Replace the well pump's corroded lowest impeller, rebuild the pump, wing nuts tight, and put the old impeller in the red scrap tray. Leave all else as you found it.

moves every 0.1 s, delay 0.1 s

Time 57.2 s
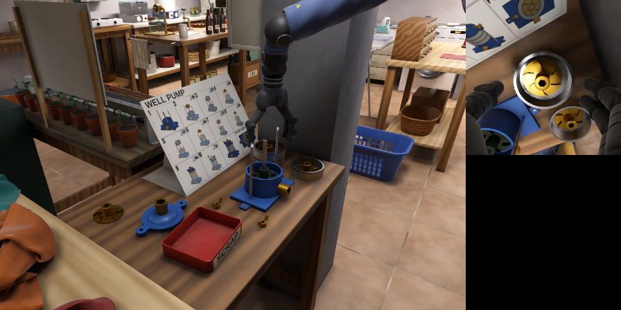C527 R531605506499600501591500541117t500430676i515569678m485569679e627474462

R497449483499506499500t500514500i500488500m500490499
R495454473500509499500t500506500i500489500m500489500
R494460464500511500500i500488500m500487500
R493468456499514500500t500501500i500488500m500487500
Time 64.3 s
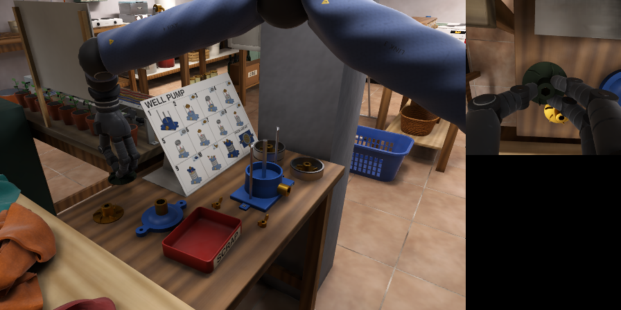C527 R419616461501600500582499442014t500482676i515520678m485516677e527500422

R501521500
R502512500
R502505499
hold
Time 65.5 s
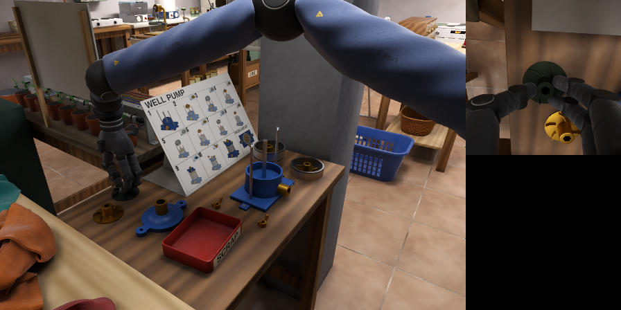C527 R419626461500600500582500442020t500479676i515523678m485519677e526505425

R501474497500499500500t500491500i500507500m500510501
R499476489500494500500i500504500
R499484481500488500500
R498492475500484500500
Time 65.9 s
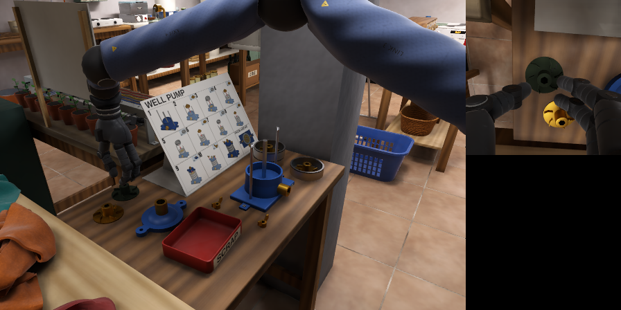C527 R418617458500600500585500448038t500469676i515530678m485529678e528498422

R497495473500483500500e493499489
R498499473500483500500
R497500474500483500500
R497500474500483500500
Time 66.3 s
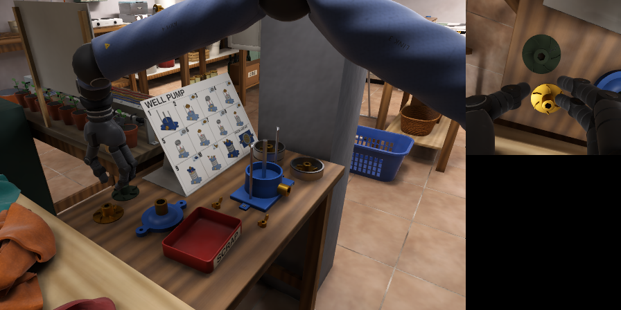C527 R417616446500600500596500471038t500469676i515530678m485530678e527494417

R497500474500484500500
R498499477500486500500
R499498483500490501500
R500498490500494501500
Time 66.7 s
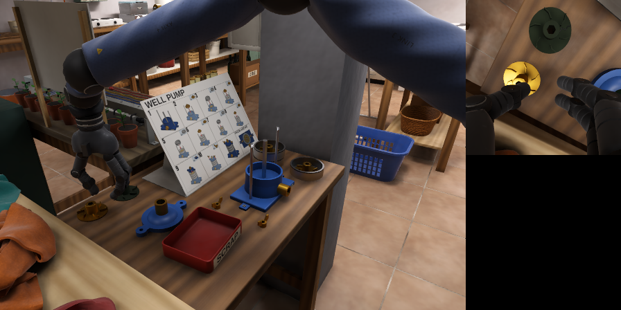C527 R415617437501600500600499492038t500469676i515530678m485530678e525492413

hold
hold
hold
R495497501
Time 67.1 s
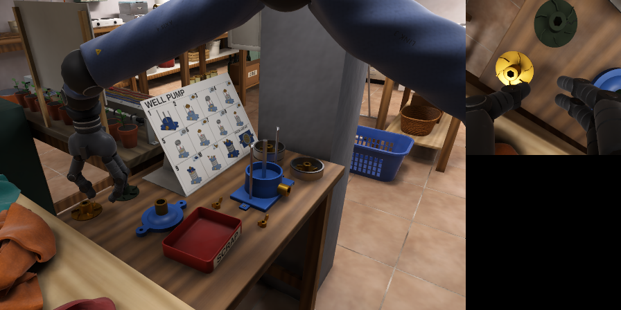C527 R415617435500600500600500497038t500469676i515530678m485530678e526491412

R486497502
R474499504500501500500
R467500506
R472500506
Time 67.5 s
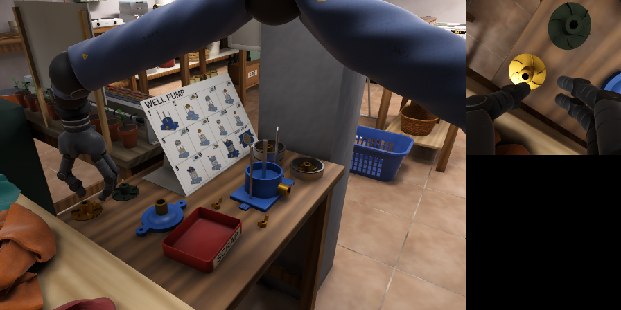C527 R406617436500600500600500496038t500469676i515530678m485530678e520496407

R482498503
R493496501
hold
hold
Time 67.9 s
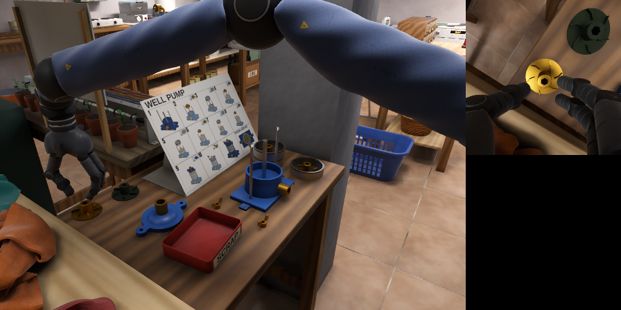C527 R399617438500600500600500496038t500469676i515530678m485530678e513505402

hold
R501506500
R501514500500501500500
R501519500
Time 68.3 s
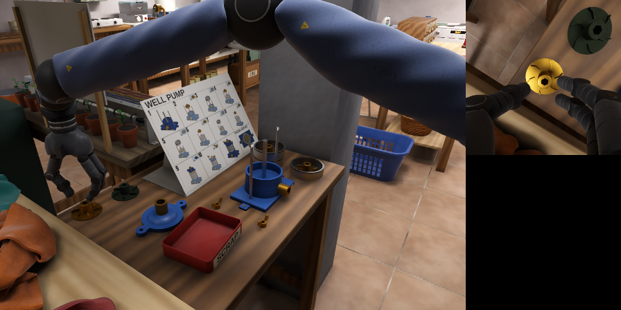C527 R399619438500600500600500496038t500469676i515530678m485530678e513505402

R501518499
R502514499
R502508499
hold
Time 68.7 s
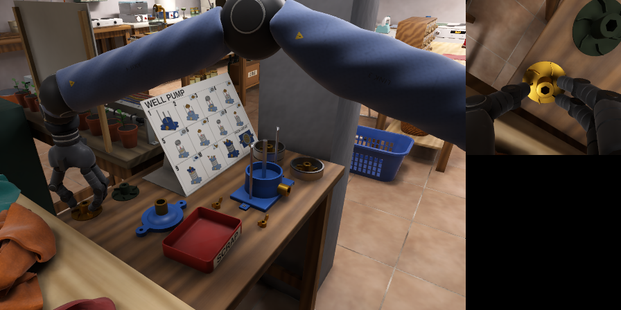C527 R399627438500600500600500495038t500469676i515530678m485530678e512510403

hold
Rt500503500i500496500m500497500
Rt500511500i500488500m500489500
Rm500489500
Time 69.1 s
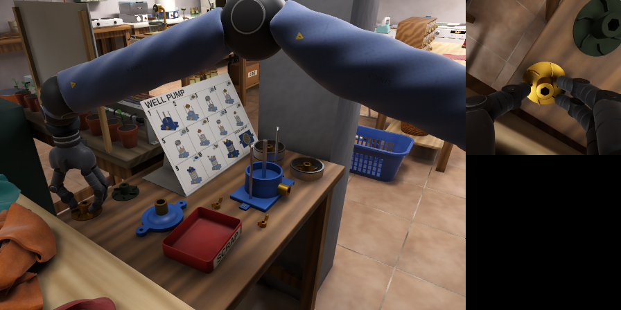C527 R399627438500600500600500495035t500471676i515528678m485528678e512510404

Rt500511500i500488500m500488500
Rt500499500i500499499m500501500
Rt500504497i500495497m500499498
Rt500510495i500491496m500495497
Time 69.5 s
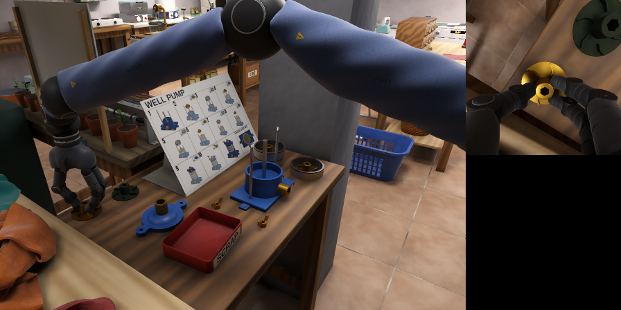C527 R399627438500600500600500495019t500478676i515520678m485520678e512510404

Rt500512495i500490496m500492497
Rt500513496i500489497m500492498
Rt500512496
Rm500492498
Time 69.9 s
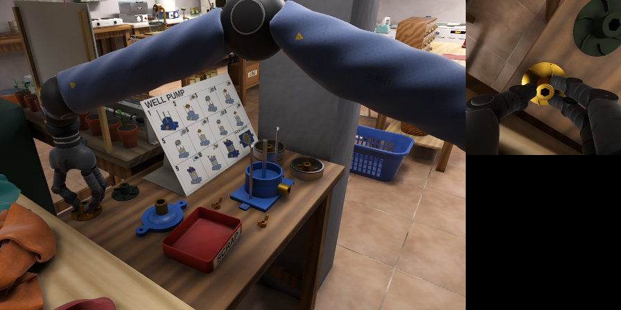C527 R399628438500600500600500495015t500481675i515519678m485518677e512510404

Ri500489496m500491497
Rt500512495
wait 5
R502488499
R503477500
R508463500t500513495i500488496m500491497
R515453501
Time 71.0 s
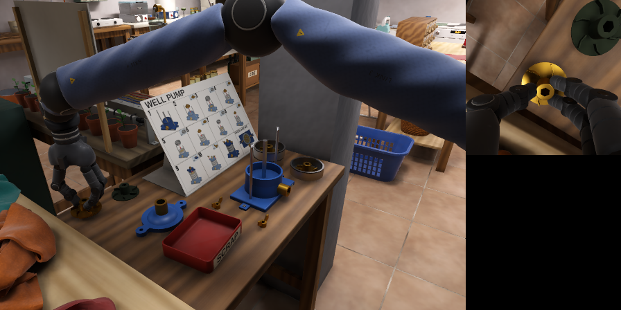C527 R399624438500600500600500495015t500481675i515519678m485517677e513507403

R525450504t500515494i500487495m500489496
R534455506t500517493i500485494m500487495e523470513
R540462508t500518492i500484494e527471517
R543466508
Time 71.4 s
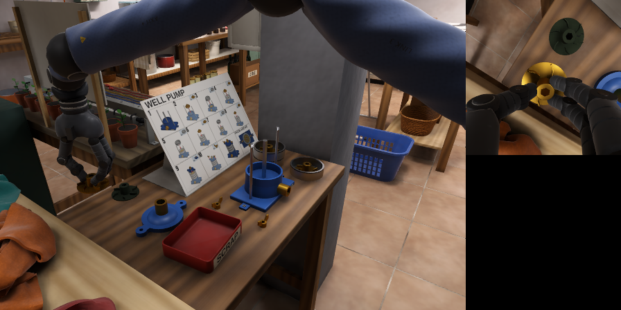C527 R411603440499600500600501495014t500481675i515518678m485517677e528486410

R546469508500501499500m500487495
R549472508
R550475509
R550477510500501499500e536485527
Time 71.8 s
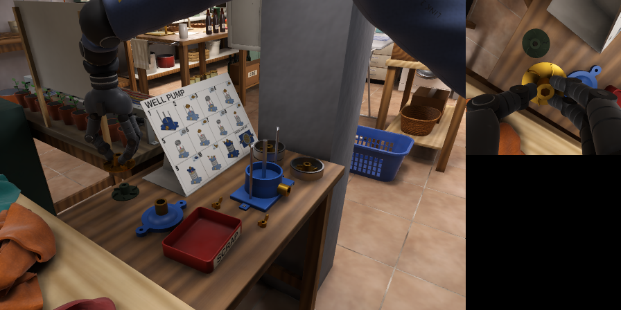C527 R428592443499600500600501495014t500481675i515518678m485517677e542474417

R552479510e538489530
R552482509
R553483509500501498500
R554483509
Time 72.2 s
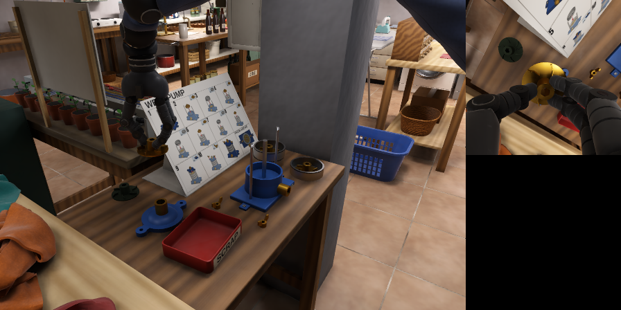C527 R453583448498600500600502494014t500481675i515518678m485517677e568464432

R553485509
R553487510
R554489510
R554490510500501499500
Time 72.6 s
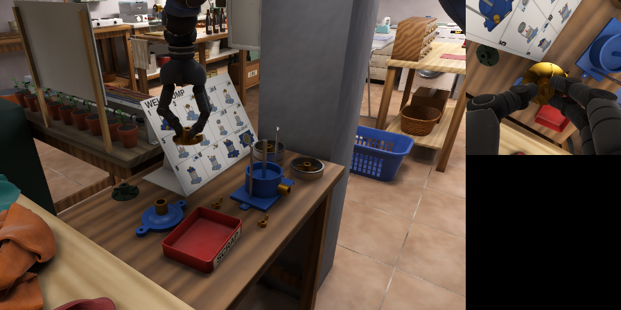C527 R476578453499600500600501493014t500481675i515518678m485517677e590458440

R555491509
R554493509
R555495510500501498500
R554498510
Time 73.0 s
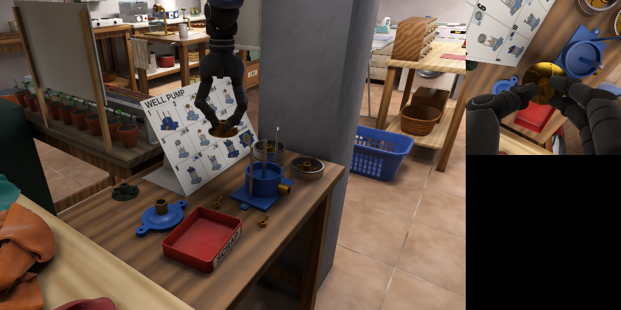C527 R499575457499600500600501492014t500481675i515518677m485517677e612456445

R551502509500501499500
R546507508
R531510505e521514515
R516511502e509521521
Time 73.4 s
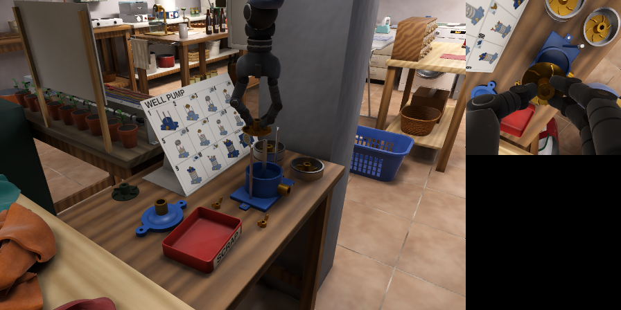C527 R520578461499600500600501491014t500481675i515518678m485517677e629458449

R506507501e500516516
R502501500e496506506
hold
hold
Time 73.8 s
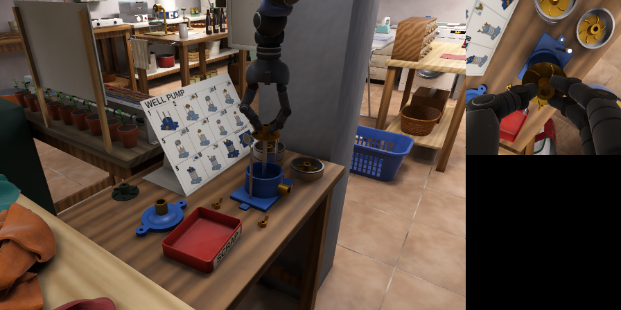C527 R522581462500600500600500491014t500481675i515518677m485517677e630462453

hold
R501500500e497507506
R501503500e498512510
R501504500500499500500e498512511
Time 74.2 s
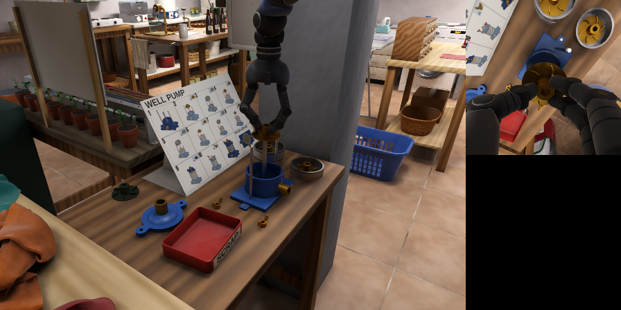C527 R522582462500600500600500491014t500481675i515518678m485517677e630464455

R502503499e498510509
R501503498e497509508
R501503499e497510508
R501503500e497509508
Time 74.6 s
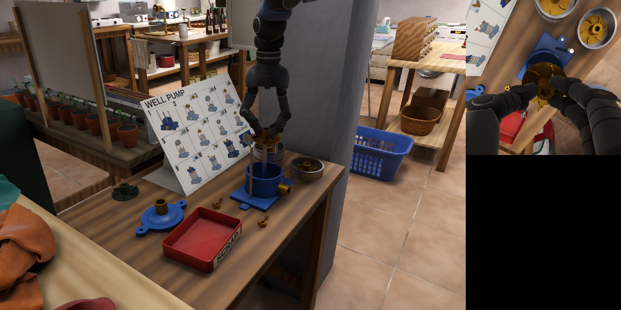C527 R522584462500600500600500492014t500481675i515518678m485517677e630467458

hold
R501499499
hold
hold
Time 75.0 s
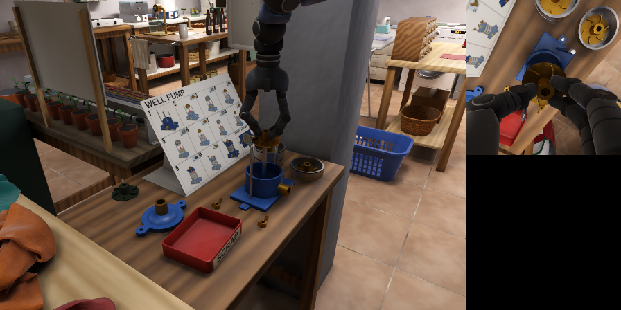C527 R522585462500600500600500492014t500481675i515518678m485517677e630468459

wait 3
R501499499
hold
hold
Rt500518493m500486495
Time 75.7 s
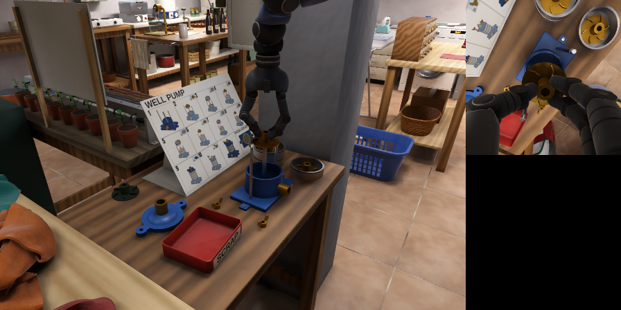C527 R522586462500600500600500492014t500481675i515518678m485517677e630469459

hold
R501499500
R501505500
R501513499
R501521499
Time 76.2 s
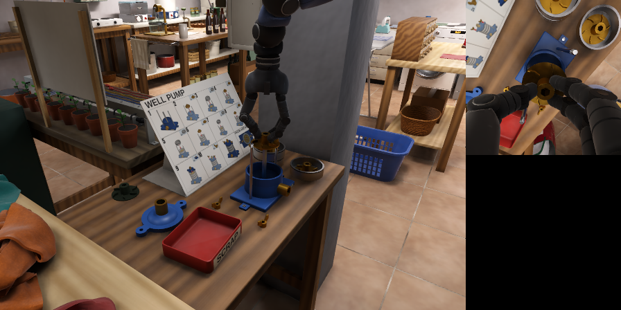C527 R522589462500600500600500492014t500481676i515518678m485517677e629470460

R501526499
R501528499
R502528499
R502528499
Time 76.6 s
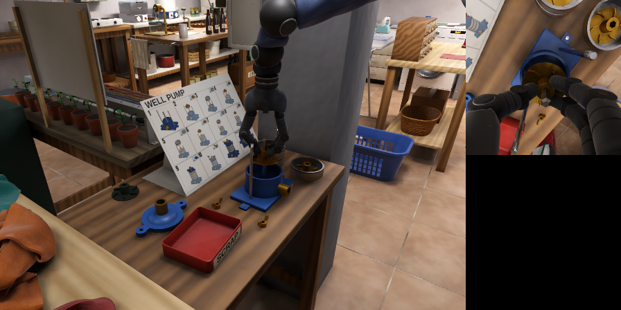C527 R522601462500600500600500492014t500481676i515518678m485517677e627475464

R501527500
R501521500
R501514499
R501508499
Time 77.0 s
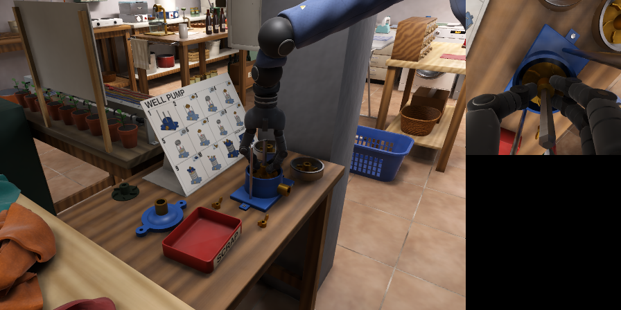C527 R522613462500600500600500492014t500481676i515518678m485517677e623482468

R501505499
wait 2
Rt500512495i500490496m500490496
Rt500503499i500498499m500498499
R501497499t500499500i500501500m500501500
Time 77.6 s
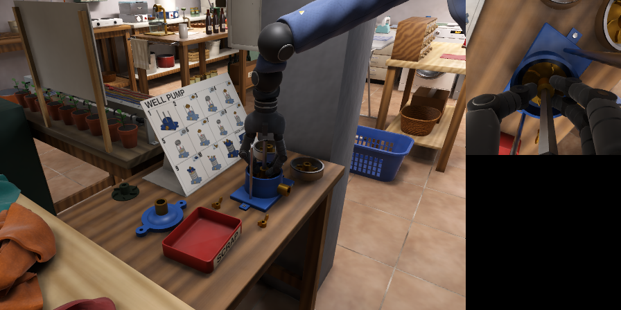C527 R522614462500600500600500492015t500481676i515519678m485518677e623483468

R501495499t500498500i500502500m500502500
R501489499t500497500i500503500m500503500
R501480500t500495500i500505500m500506500
R501468500t500493500i500507500m500508500
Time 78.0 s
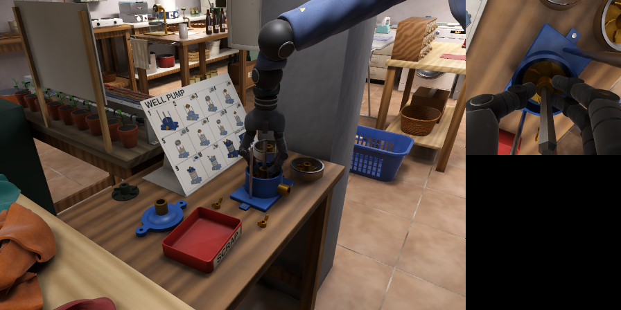C527 R522612462500600500600500492021t500478676i515522678m485521677e624482468

R502459499i500505500m500506500
R502455499
R501455500
R501459500
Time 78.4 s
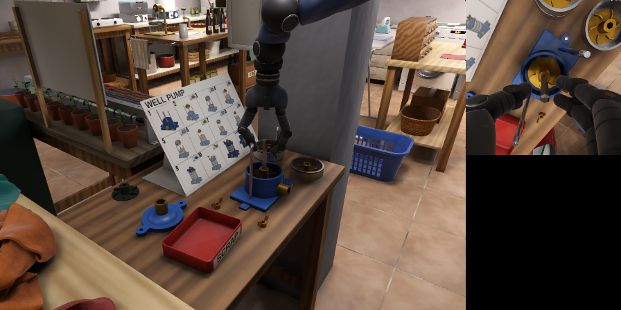C527 R522592462500600500600500492034t500471676i515527678m485527678e629472461

R501463502500499500500t500495500i500505500m500505500
R504471514500495500500t500487500i500514500m500513500
R507480527500491500500t500479500i500521500m500521500
R509491536500488500500t500475500i500525500m500525500
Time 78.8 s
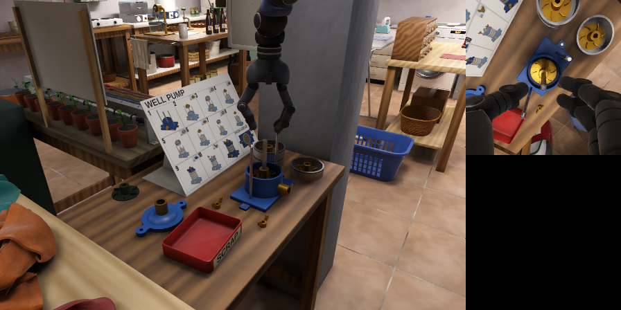C527 R523580468500600500600500499058t500459676i515540678m485539678e632465456

R509500540500487500500t500474500i500526500m500527500
R509508541500487500500t500477500i500523500m500523500
R509514539501487500500t500486500
R509520537501487500500
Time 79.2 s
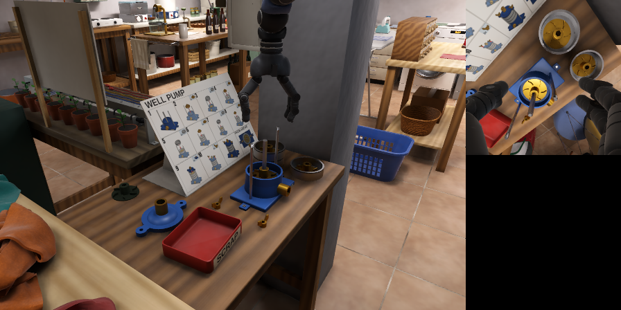C527 R526582484500600499599500516112t500432677i515566679m485566678e632465456

R509524534501489500500
R508529531501490500500
R507533527501491500500
R506536523501492501500
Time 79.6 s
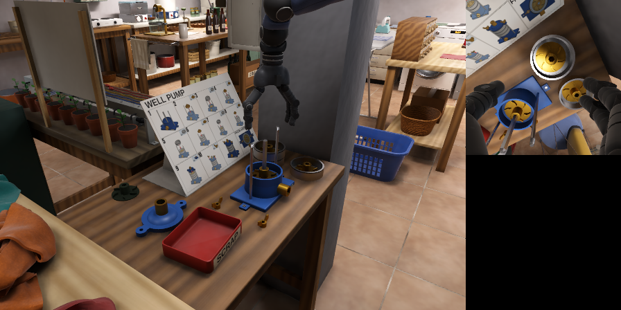C527 R530596500501600499594500535119t500428677i515570678m485570678e628470460

R505536518501494501500
R504528513501496500500
R503520507501497500500
R501509502
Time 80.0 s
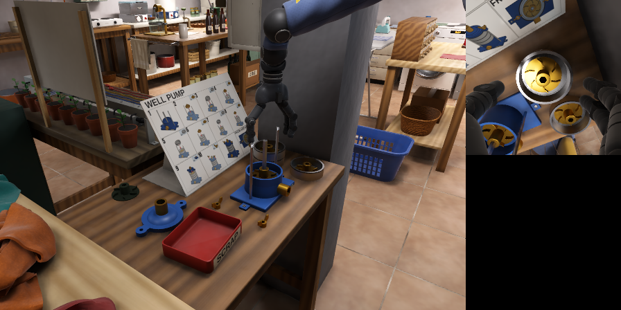C527 R531609507501600499591500542119t500428677i515570678m485570678e625476464

hold
hold
R502506499
R503516500
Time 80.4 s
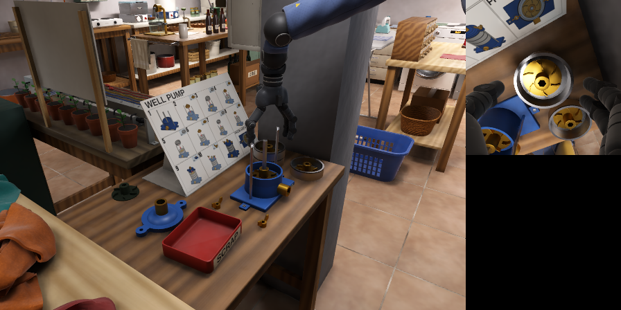C527 R531610507500600500591500542119t500428677i515570678m485570678e625477465

R502525500
R501528500
R501527499
R501523499
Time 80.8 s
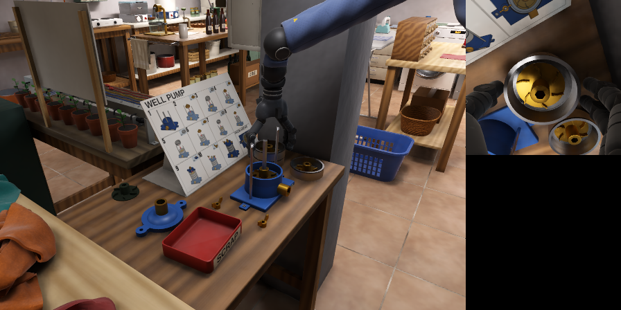C527 R531623507500600499591500542119t500428677i515570678m485570678e623483469

R501515499
R501509499
hold
hold
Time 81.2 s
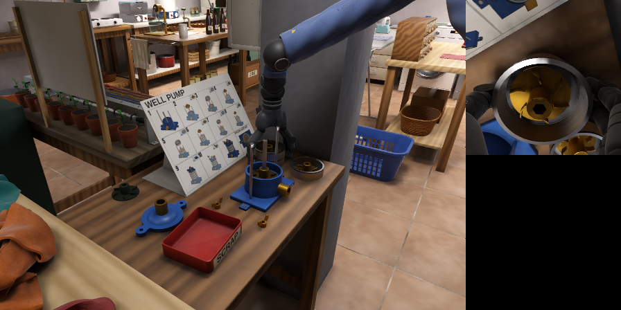C527 R531629507500600500591500542119t500428677i515570678m485570678e622486470

R501498499t500506500i500497500m500495500
Rt500514500i500489500m500488500
Rt500512500i500489500m500488500
Rt500496500i500489500m500488500
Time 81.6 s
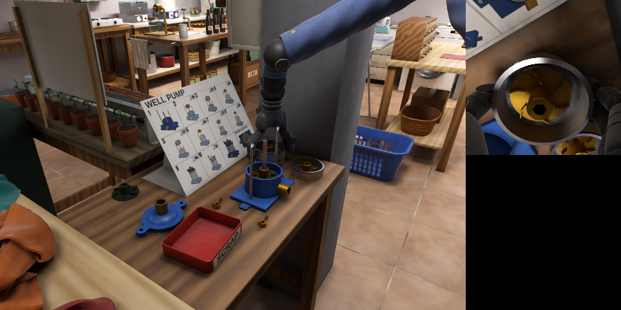C527 R531629507500600500591500542106t500435676i515564678m485562678e622486470

Rt500494500i500489500m500499500
Rt500507501i500494500m500493500
Rt500522501i500486500m500484500
R500498499t500532499i500479499m500477499
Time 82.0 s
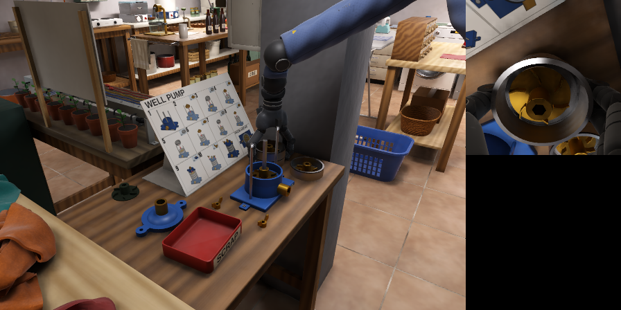C527 R532629507500600500591500542101t500434677i515558678m485557678e622486470

Rt500529498i500478498
Rt500533496i500473497m500473497
Rt500532497
hold
hold
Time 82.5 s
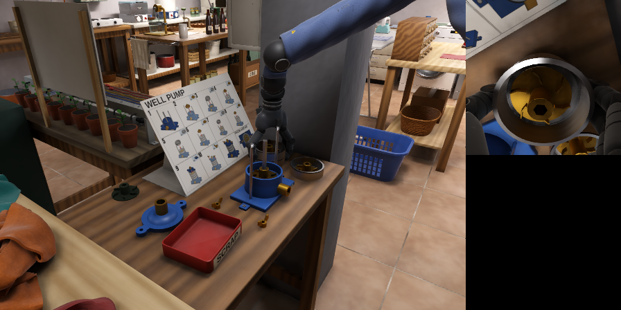C527 R531629507500600500591500542098t500436677i515557678m485557678e622486470

R501495500
R501491500
R501482500e502499499
R501472499
R501459497
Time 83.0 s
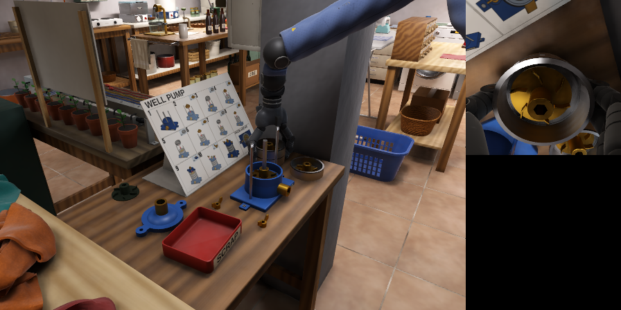C527 R531626507500600500591500542098t500436677i515557678m485557678e623485470

R501446496500501500500
R500441495500503500500
R499441492500505500500
R498443488500508500500
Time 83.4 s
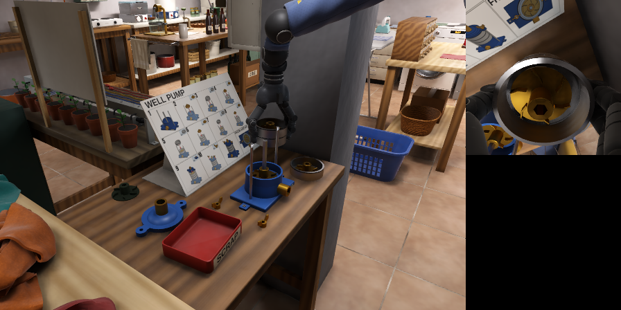C527 R531602505500600500593500538098t500436677i515557678m485557678e628472462

R498444484500510500500
R497449479500513500500e504488491
R496455475499516500500e504493494
R495465472499518500500e501495496
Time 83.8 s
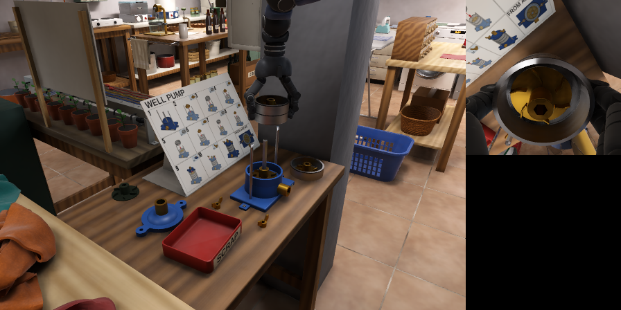C527 R529582497500600500598500519098t500436677i515557678m485557678e632465456

R495474470500519500500e500497498
R495482470500519500500e499501501
R496487471499519500500e498504503
R496491471499518500500e498506505
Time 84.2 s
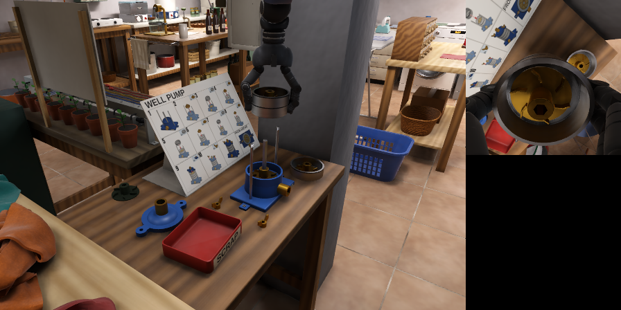C527 R527575484500600501599500490098t500436677i515557678m485557678e634465455

R496494471499518500500e497507507
R496498470499519500500e496509508
R495500470500518500500e495510508
R495502471500518500500e493511509
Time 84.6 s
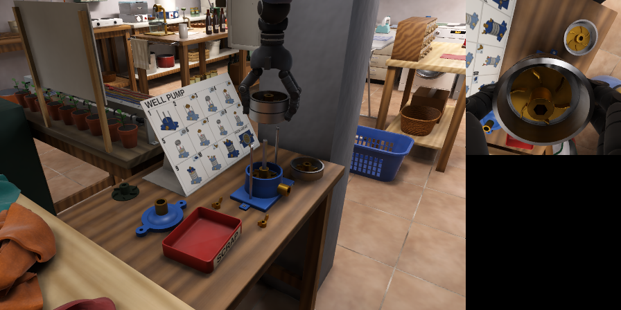C527 R525575473500600500594500465098t500436677i515557678m485557678e634466457

R496502472499517500500e493511509
R498502477499514500500e494509507
R499500484500510500500e495507505
R500497492500505500500e496504503
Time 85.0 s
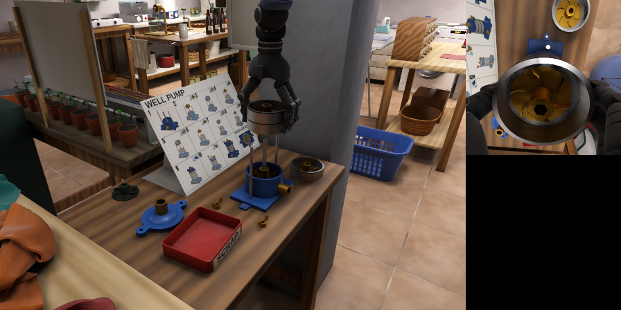C527 R523578463500600500583500444098t500436677i515557678m485557678e633470460

Re497502502
hold
hold
R501500499
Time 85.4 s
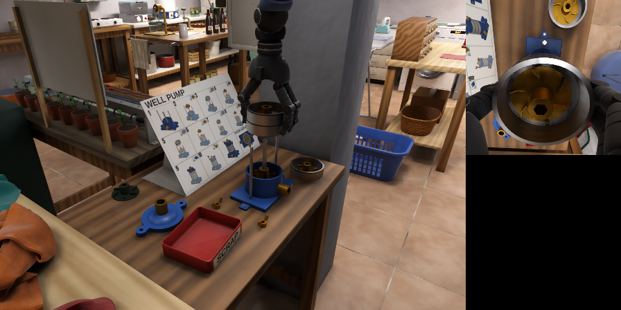C527 R523579461500600500581500442098t500436677i515557678m485557678e632471461

R500506499
R500510499
R501511499
R502510499
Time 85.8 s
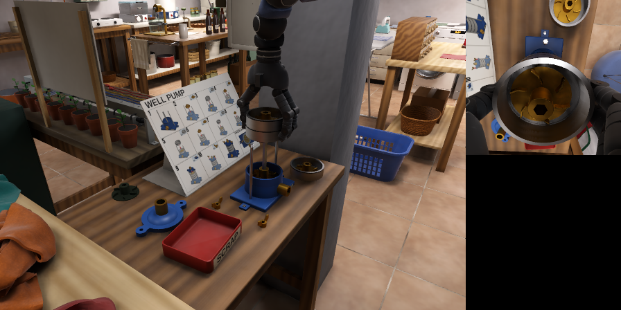C527 R522585461501600500581499442098t500436677i515557678m485557678e631474463

R502508499
R501508499
R501509499
R501510499
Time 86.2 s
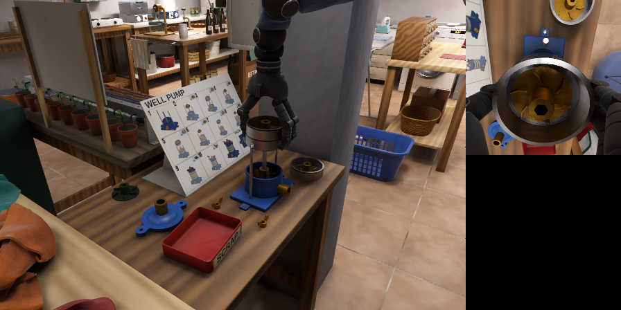C527 R522590461500600500582500442098t500436677i515557678m485557678e630476465

R501510499
R501509499
R501509499
R501510499
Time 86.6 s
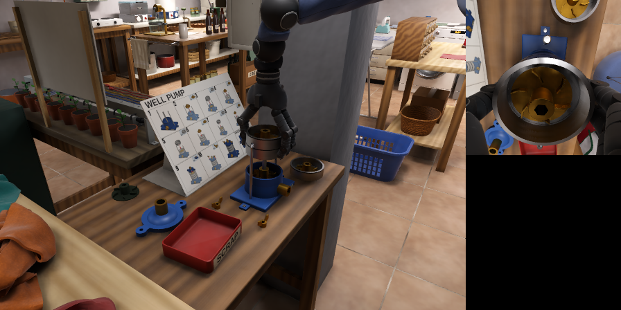C527 R522596461500600500581500442098t500436677i515558678m485557678e629480467

R501511499
R501511499
R501512499
R501513499
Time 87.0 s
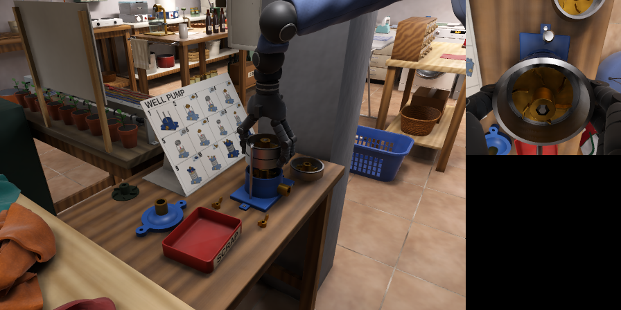C527 R522604461501600500581499442098t500436677i515557678m485557678e628483469

R501512499
R502507499
R502503499
R501501500
